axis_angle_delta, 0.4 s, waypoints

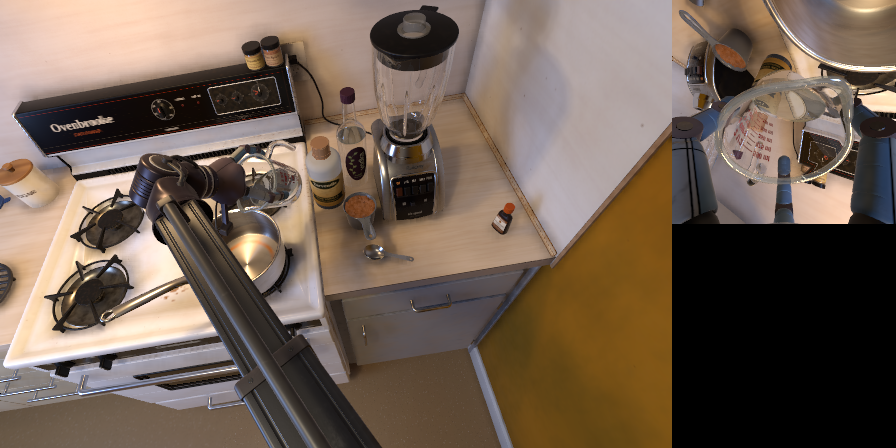R 957 340 1132, 53 -47 -70, 71 70 7, 104, tips 0 -63 146, 54 31 147, -48 28 147. Camera 425 186 1685, 57 1 -82, -13 -99 -11

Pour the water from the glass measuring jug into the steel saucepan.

position: -0.7 0.6 1.8; rotation: -0.71 -0.71 0.00 5.4; gripper: 8.9; thumb: 0.0 3.7 -0.4; index: -4.7 -3.2 -1.4; middle: 4.1 -3.0 -1.5
